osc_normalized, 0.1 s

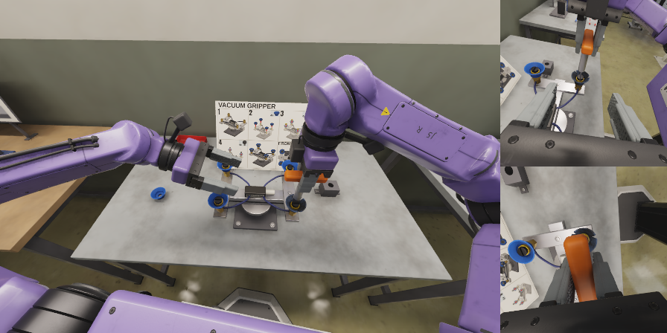R 385 -74 284, 0 0 -100, -99 -11 0, 28. L 365 89 301, 9 -91 -40, -99 -10 0, 74. Base. Head 9 48. Camera 128 12 600, 67 11 -74, 16 -99 0

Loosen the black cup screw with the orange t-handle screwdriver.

[-0.001, -0.003, -0.009, 0.001, -0.009, 0.068, 1.00, 0.000, 0.000, 0.000, 0.000, 0.000, 0.000, -0.57, 0.000, 0.000, 0.000, 0.000, 0.000]
